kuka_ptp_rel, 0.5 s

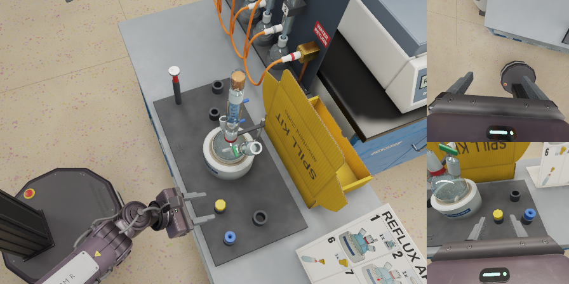R joints 37 88 -84 115 14 -33 -91, 499 -405 92, 81 -12 -58, -14 -99 -1, 52. L joints -25 130 22 112 -67 29 135, 436 341 273, 0 0 -100, 0 -100 0, 110. Torso joints 722. Camera 390 -617 938, 24 39 -89, 87 -50 1

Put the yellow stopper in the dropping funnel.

R: PTP_REL {A1 -0.16, A2 -0.84, A3 -0.10, A4 -0.84, A5 0.60, A6 -0.13, A7 -0.96}
